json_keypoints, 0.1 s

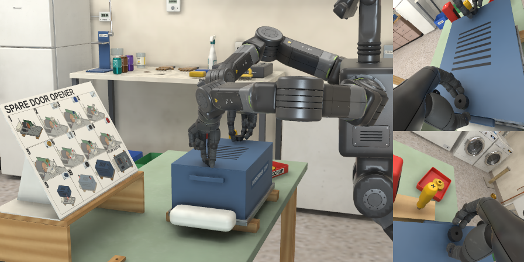R 390 -80 200, 0 0 -100, -55 -84 0, 35, tips 15 22 124, 24 71 125, 6 72 125, -10 40 66, -21 39 60. L 419 221 200, 0 0 -100, -45 90 0, 34, tips 15 -22 125, 23 -71 125, 6 -71 125, -10 -40 66, -21 -39 59. Base. Camera 75 1726 630, 24 -95 -22, -97 -25 0
{"right": {"points": [389.5, -80.0, 319.8, 404.5, -57.2, 199.8, 374.8, -103.0, 199.8], "thumb": [15.2, 21.7, 124.1], "index": [24.2, 70.8, 125.2], "middle": [6.3, 71.9, 124.8], "ring": [-10.0, 40.4, 65.8], "little": [-21.0, 39.2, 59.6]}, "left": {"points": [419.8, 220.4, 319.9, 407.3, 245.1, 200.0, 431.5, 196.5, 199.8], "thumb": [15.1, -21.8, 124.7], "index": [23.4, -70.9, 125.3], "middle": [6.3, -71.2, 124.7], "ring": [-10.1, -40.3, 65.8], "little": [-21.2, -39.3, 59.3]}, "base": [0.0, 0.0, 0.000]}

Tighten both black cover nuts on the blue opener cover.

{"right": {"points": [389.6, -79.9, 319.7, 394.1, -53.2, 199.6, 385.4, -107.6, 199.8], "thumb": [14.9, 20.9, 124.1], "index": [23.2, 71.8, 125.2], "middle": [5.8, 71.1, 124.8], "ring": [-10.0, 40.3, 65.1], "little": [-20.7, 39.2, 59.7]}, "left": {"points": [419.8, 219.2, 320.2, 399.0, 237.7, 200.3, 439.4, 200.8, 200.1], "index": [23.5, -70.3, 125.2], "middle": [6.3, -71.3, 124.7], "little": [-20.6, -38.9, 59.0]}, "base": [-0.1, -0.1, 0.000]}
